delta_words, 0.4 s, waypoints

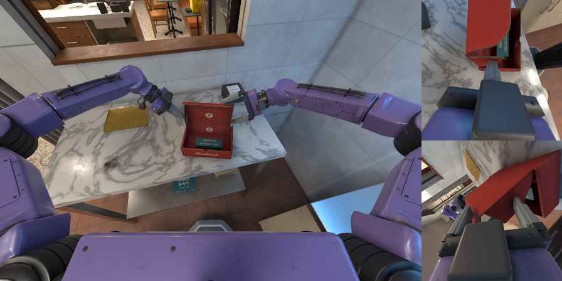R 82 420 444, -86 51 8, 46 82 -34, 93. L -131 439 438, 64 77 -5, -20 11 -97, 0. Base. Head 0 55. Camera 613, 0 82 57, 100 0 0

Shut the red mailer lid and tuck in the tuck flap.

R left 3 down 12 near 33 tipaway 6 close 1 L down 15 near 23 tipnear 1 B500500500
